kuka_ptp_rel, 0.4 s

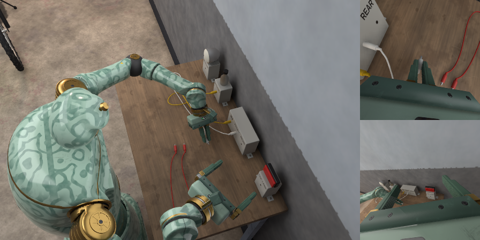R joints 65 70 -11 135 -130 80 14, 480 -259 433, 88 41 -25, 41 -91 -4, 110. L joints 80 36 -79 88 -105 70 -57, 554 81 54, 6 -56 -83, -99 -12 1, 11. Torso joints 276. Base. Camera 241 -530 1226, 17 52 -84, 95 -30 0

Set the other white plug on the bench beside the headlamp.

L: PTP_REL {A1 1.99, A2 8.83, A3 3.05, A4 5.49, A5 -0.94, A6 1.69, A7 13.19}
L: GRIP(0.0)
